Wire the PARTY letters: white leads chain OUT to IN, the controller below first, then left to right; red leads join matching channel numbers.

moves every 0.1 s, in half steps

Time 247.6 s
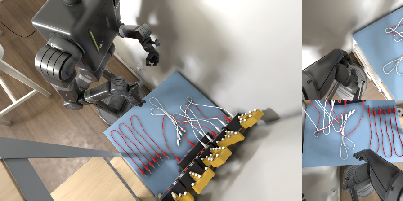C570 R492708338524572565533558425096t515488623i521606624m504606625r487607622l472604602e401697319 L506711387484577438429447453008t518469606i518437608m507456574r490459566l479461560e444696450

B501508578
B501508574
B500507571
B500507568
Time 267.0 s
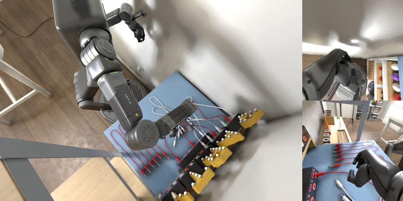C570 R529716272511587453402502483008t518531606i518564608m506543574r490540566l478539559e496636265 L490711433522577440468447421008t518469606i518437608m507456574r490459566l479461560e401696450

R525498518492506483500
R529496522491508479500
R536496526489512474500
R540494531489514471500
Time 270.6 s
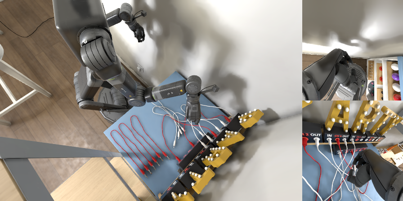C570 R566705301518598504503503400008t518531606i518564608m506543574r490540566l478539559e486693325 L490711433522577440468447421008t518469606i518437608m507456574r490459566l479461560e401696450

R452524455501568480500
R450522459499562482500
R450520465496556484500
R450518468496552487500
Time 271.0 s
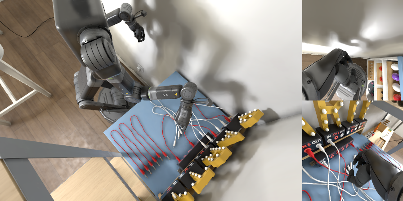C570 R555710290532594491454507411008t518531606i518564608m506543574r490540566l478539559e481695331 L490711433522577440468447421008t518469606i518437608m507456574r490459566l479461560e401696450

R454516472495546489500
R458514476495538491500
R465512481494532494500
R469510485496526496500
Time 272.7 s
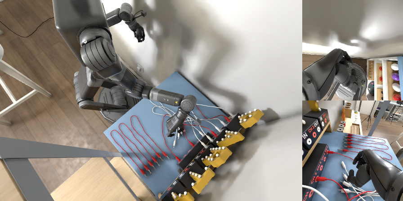C570 R543722277525590465410509458009t518530606i518565608m506543574r490540566l478539559e484694337 L490711433522577440468447421008t518469606i518437608m507456574r490459566l479461560e401696450

R505534479500538500500
R503534480500540500500
R503534477500540500500
R503532480500538500500
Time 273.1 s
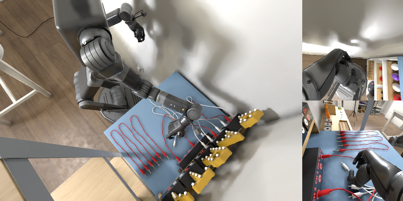C570 R543728273516590460402509481009t518530606i518565608m506543574r490540566l478539559e493690335 L490711433522577440468447421008t518469606i518437608m507456574r490459566l479461560e401696450

R503526483499530499500
R502518490500520500500
R500508494500510500500
hold
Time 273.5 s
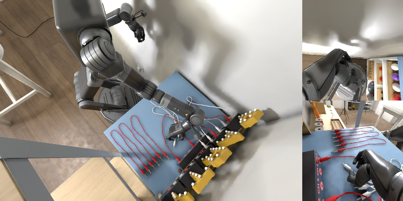C570 R543733270509590458400509497009t518530606i518565608m506543574r490540566l478539559e499687332 L490711433522577440468447421008t518469606i518437608m507456574r490459566l479461560e401696450

hold
hold
R502504496500508506500
R503514489500514511500
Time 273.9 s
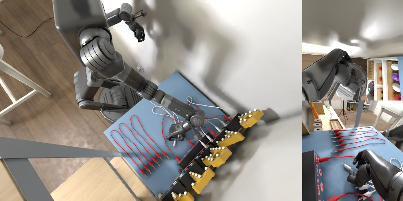C570 R543733269505590457400506501009t518530606i518565608m506543574r490540566l478539559e500687332 L490711433522577440468447421008t518469606i518437608m507456574r490459566l479461560e401696450

R505520485500516514500
R502524487500512511500
R500522492500508506500e523480486
R500516497e516488499
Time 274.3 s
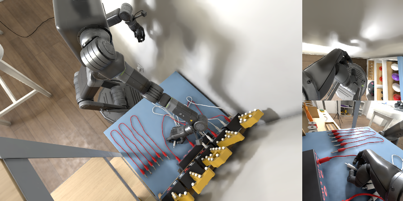C570 R543738267496590457400500508009t518530606i518565608m506543574r490540566l478539559e506682326 L490711433522577440468447421008t518469606i518437608m507456574r490459566l479461560e401696450

R501506501
hold
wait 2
R499500499t500505500i501495500
R497502497
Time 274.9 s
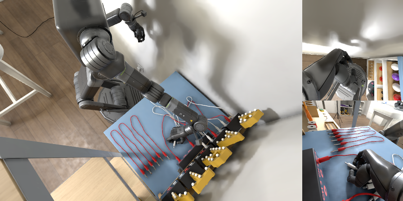C570 R543739267496590457400500509008t518531606i518564608m506543574r490540566l478539559e507681326 L490711433522577440468447421008t518469606i518437608m507456574r490459566l479461560e401696450

Ri500495500e503498506
Ri500495500
Ri500495500
Rt500497500i500499500
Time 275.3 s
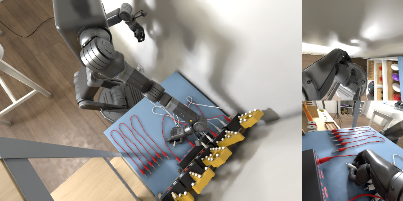C570 R543739266496590457400500509001t518534606i518558608m506543574r490540566l478539559e508681327 L490711433522577440468447421008t518469606i518437608m507456574r490459566l479461560e401696450

Rt500502498i501497498m500500499r500500498l501500499
Rt501508495i502493495m500500497r500500497l501500497
Rt501511494i502490494
Rt501507496i501493496m500500497r500500497l501500497
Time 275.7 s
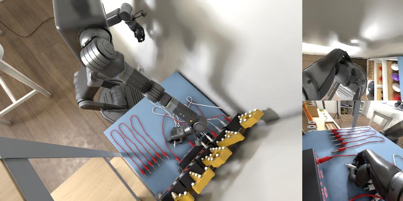C570 R543740266496590457400500509000t518535604i519557607m506543572r490540564l479539557e508681327 L490711433522577440468447421008t518469606i518437608m507456574r490459566l479461560e401696450

R500498503t500505499i500495498m500500497r500500497
Rt500503500i500496499m500500497r500500497l500500498
Rm500500497r500500497l500500498
Rm500500497r500500497l500500498
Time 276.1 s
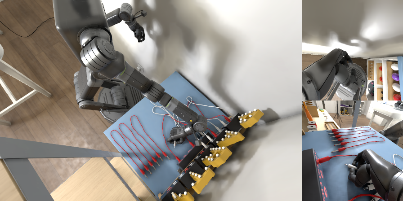C570 R543739266496590457400500509000t518535605i519557607m507543568r491540560l479539554e508681327 L490711433522577440468447421008t518469606i518437608m507456574r490459566l479461560e401696450

R501498501t501506497i501494497m500500497l500501498
R501490501500496497500t501507497i501493497m500500497r499501498l500501498
R501480499500490494500t501508496i501492496m500500497
R502466496500484492500t501504499i501495498m500501498r500501498l500501499
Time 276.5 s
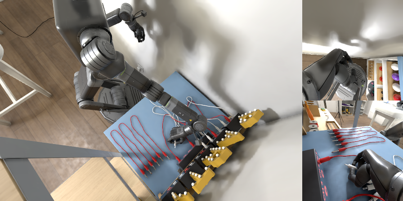C570 R543738266499591458400502505000t518535605i519556607m507543564r490540558l479540552e506682329 L490711433522577440468447421008t518469606i518437608m507456574r490459566l479461560e401696450

R502456490500476492500i501496498r500501499l500501499
R503456486500468492500m500501499
R502460482502464493500m500501499r500502499l500501499
R502462479503464494500t501506498i501494498
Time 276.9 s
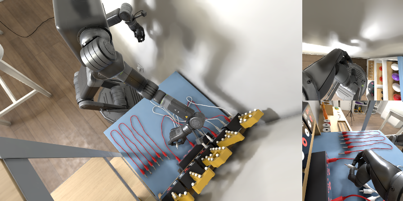C570 R544730263514591460402508485001t518535606i519557608m507545563r490542556l478541551e500687332 L490711433522577440468447421008t518469606i518437608m507456574r490459566l479461560e401696450

R503462477502464496500
R505462476502462496500
R503462477502462496500
R506462475502462496500
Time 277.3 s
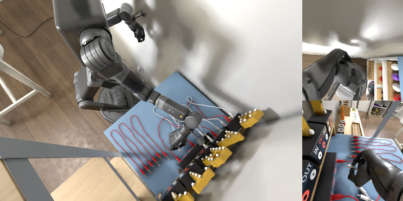C570 R545722258526591467409512460001t518535606i519556608m507545562r490543556l478542551e494690331 L490711433522577440468447421008t518469606i518437608m507456574r490459566l479461560e401696450

R508464471499464499500
R511466465496464501500
R512470464496466504500
R515474464497472503500
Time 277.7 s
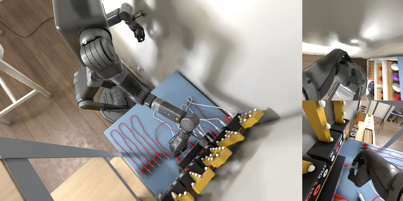C570 R547715252533591474423511438001t518535606i519556608m507545562r490543556l478542551e490692326 L490711433522577440468447421008t518469606i518437608m507456574r490459566l479461560e401696450

R515480464497480503500
R515490472499488501500
R512496483
R507498493
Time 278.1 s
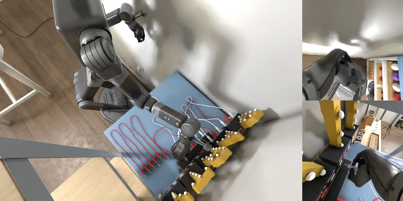C570 R550713246535591477429509430001t518535606i519556608m507545562r490543556l478542551e491690321 L490711433522577440468447421008t518469606i518437608m507456574r490459566l479461560e401696450

Re497500491
hold
R500498503
hold
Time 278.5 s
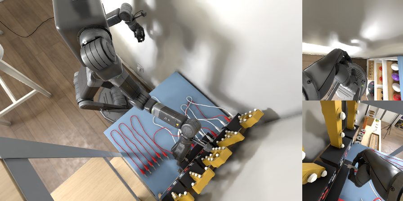C570 R550713245535591476429509430001t518535606i519556608m507545562r490543556l478542551e491690319 L490711433522577440468447421008t518469606i518437608m507456574r490459566l479461560e401696450

R503496500501502501500
R507496499504502502500
R509494495506502503500
R509496495
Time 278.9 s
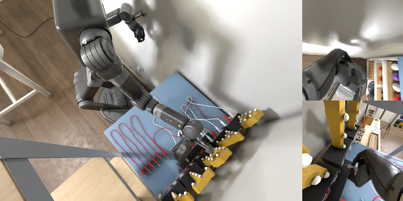C570 R551713245534592478428510431001t518535606i519556608m507545562r490543556l478542551e493689318 L490711433522577440468447421008t518469606i518437608m507456574r490459566l479461560e401696450

R509496495503502503500
R507498496
R506496497
hold
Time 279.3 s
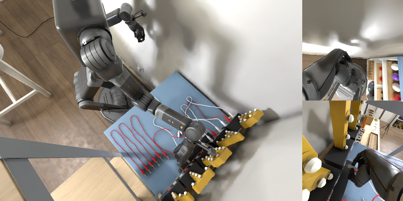C570 R553713243532592479427510432001t518535606i519556608m507545562r490543556l478542551e495688317 L490711433522577440468447421008t518469606i518437608m507456574r490459566l479461560e401696450

hold
R501498501
hold
Rt502507497i501493495m500500501l500500501
R504498499t502512494i502489492r499500501
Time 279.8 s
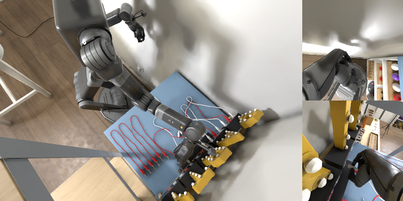C570 R553713243532592479427510432001t518535606i519556608m507545563r490543556l478542551e495688317 L490711433522577440468447421008t518469606i518437608m507456574r490459566l479461560e401696450

R506498494t503515492i503486490
R510496490
R513496490t503518490i503483488r500500499
R517496492t504521488i504481486
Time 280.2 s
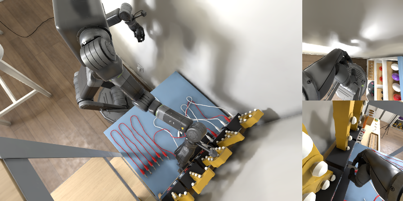C570 R554713242532592479427510432000t517535606i519556608m507545563r490543557l478542551e496687316 L490711433522577440468447421008t518469606i518437608m507456574r490459566l479461560e401696450

R516500493t505523485i505478483m500500499
R516500493t506525483i506476480
R514500489t507528480i507474477l501500499
R513498488t506529479i507473476r500501500
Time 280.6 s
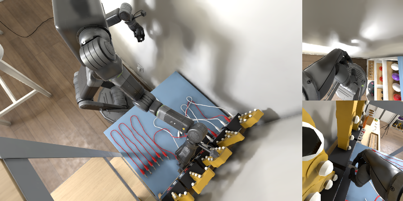C570 R555713242532592479427510432000t516536605i518557608m507545563r490542556l478542551e497686315 L490711433522577440468447421008t518469606i518437608m507456574r490459566l479461560e401696450

R515496486t506528478
hold
hold
R507496493
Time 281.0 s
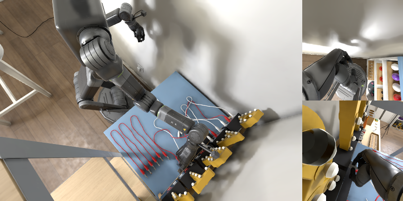C570 R556713241532592479427510432000t516538605i518558608m507545562r490543556l478542551e498685315 L490711433522577440468447421008t518469606i518437608m507456574r490459566l479461560e402696450

hold
hold
R501498499
R496498504
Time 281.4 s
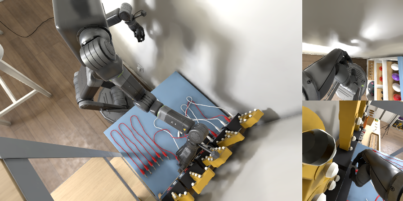C570 R556713241532592479427510432000t516538605i518558608m507545562r490543556l478542551e498685315 L490711433522577440468447421008t518469606i518437608m507456574r490459566l479461560e401696450

R496500504
Rt505526479i507473477r500500499
R498498504
Rt505527478i507472476
hold
R500498503
hold
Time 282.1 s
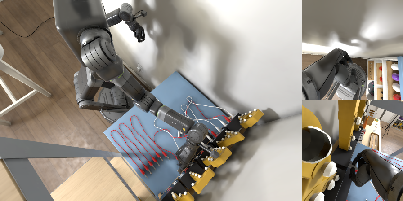C570 R555713241532592479427510432000t517538606i518558608m507545562r490543555l478542550e497686315 L490711433522577440468447421008t518469606i518437608m507456574r490459566l479461560e401696450

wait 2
Rt503518488i504480487
Rt501503498i501496498
Rt500499500i500501500
Rt500499500i500502500
Rt500498500i500502500
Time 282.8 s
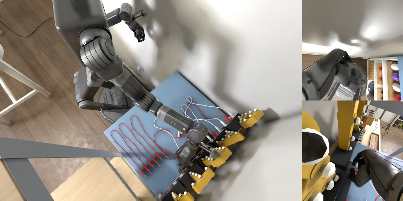C570 R555713241532592479427510432001t517536606i519559609m507545562r490543555l478542550e497686315 L490711433522577440468447421008t518469606i518437608m507456574r490459566l479461560e401696450

Rt500498500i500502500
Rt500494501i499505500m500499503r500498502l500499502
Rt500495500i499504499m500498507r500499504l500499503
Rt500497500i499502499m500499508r500497505l501498506
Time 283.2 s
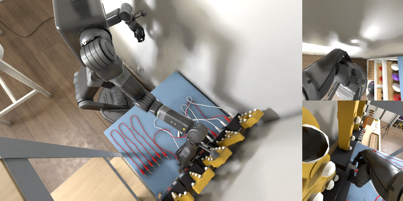C570 R555713241532592479427510432008t517531606i518563608m507544566r490542557l478541552e497686315 L490711433522577440468447421008t518469606i518437608m507456574r490459566l479461560e401696450

Rt501500500m500499507r500499506l500499504
Rm500500505l500500502
Rr500500504l501499503
R500494503r500500502
